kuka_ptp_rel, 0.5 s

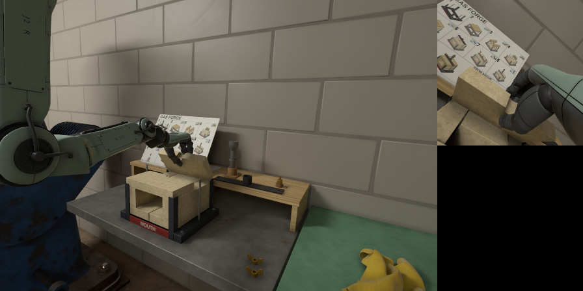R joints -29 -13 110 -26 -31 28, 544 219 1008, 51 14 -85, 82 22 53, 30, tips 19 30 149, 32 78 151, 8 78 150, -14 52 68. Torso joints 824. Base. Camera 27 -512 1222, 69 70 -17, 72 -69 4

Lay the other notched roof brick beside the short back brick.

PTP_REL {A1 0.25, A2 0.67, A3 -0.59, A4 2.46, A5 -2.00, A6 -2.60}
GRIP(42.4)
SET_thumb({thumb_x -0.4, thumb_y -8.3, thumb_z -0.2})
SET_index({index_x 0.0, index_y 9.9, index_z -0.9})
SET_middle({middle_x 0.0, middle_y 8.7, middle_z 0.1})
SET_ring({ring_x 0.0, ring_y -2.1, ring_z 5.0})
